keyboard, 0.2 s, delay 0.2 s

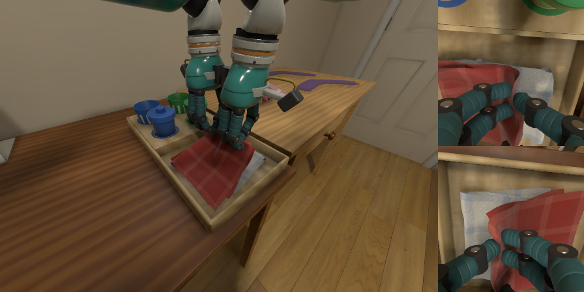R 34 184 247, -7 100 5, -65 -1 -76, 0, tips 0 -19 144, 12 -2 144, -12 -4 145. L -17 185 310, 6 100 -7, 75 0 67, 0, tips 0 10 145, 12 -8 145, -12 -4 147. Base. Head -10 38. Camera 261, 0 62 79, 100 0 0

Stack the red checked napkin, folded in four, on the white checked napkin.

R> d9 f12 w7 L> d9 f12 w7
